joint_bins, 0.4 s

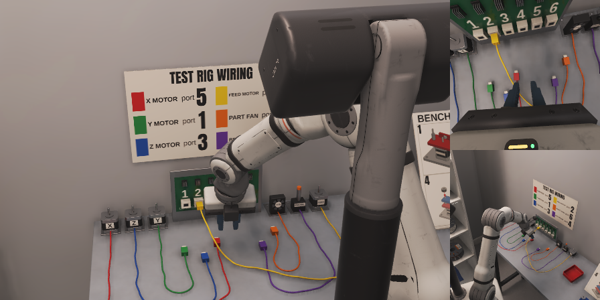R joints -45 23 107 -23 32 49, 498 371 927, 38 9 -92, 24 -97 0, 24. Torso joints 416. Camera -502 225 1597, 89 14 -43, 15 -99 -1

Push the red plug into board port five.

129 132 128 126 124 129 55 128
